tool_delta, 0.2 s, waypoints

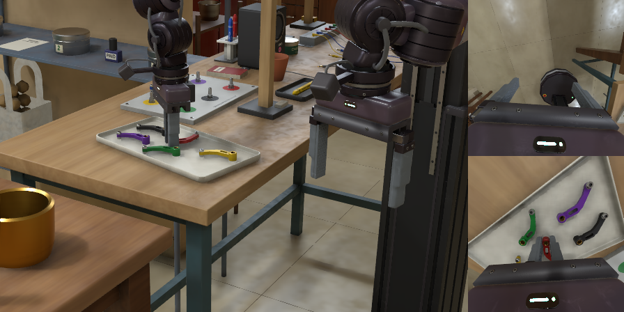R -114 557 1453, 0 100 0, -34 0 94, 15. L 160 396 893, 0 100 0, -71 0 70, 110. Base. Camera 578, 1 38 93, 100 -2 0

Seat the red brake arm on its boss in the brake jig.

R500506478500500500485 L500500500500500500500 B500500500
